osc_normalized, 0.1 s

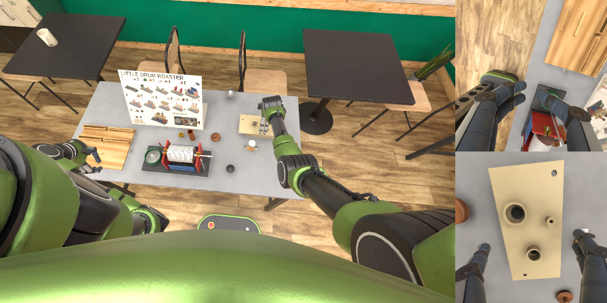R 685 -131 75, 0 0 -100, -100 1 0, 126, tips 0 -75 145, 12 73 146, -12 74 147. L 306 557 232, 0 0 -100, 98 19 0, 15, tips 0 17 145, 12 -16 147, -12 -16 147. Base. Camera 93 7 957, 40 4 -91, 10 -100 0

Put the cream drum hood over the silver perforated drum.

[0.006, 0.001, -0.065, 0.000, 0.000, 0.000, -1.00, 0.000, 0.000, 0.000, 0.000, 0.000, 0.000, 0.000, 0.000, 0.000, 0.000, 0.000, 0.000, 0.000, 0.000, 0.000, 0.76, 0.000, 0.000, 0.000, 0.000, 0.000, 0.000, 0.000, 0.000, 0.000, 0.000, 0.000, 0.000]
